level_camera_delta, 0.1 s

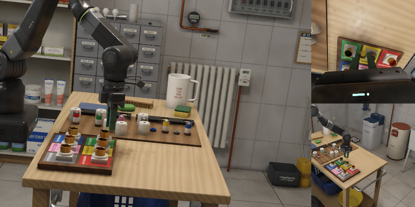R -96 497 1631, 0 100 0, 35 0 -94, 23. Base. Camera 1447, 3 24 97, 99 -10 0

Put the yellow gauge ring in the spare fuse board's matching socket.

R482508466499500500494 B500500500
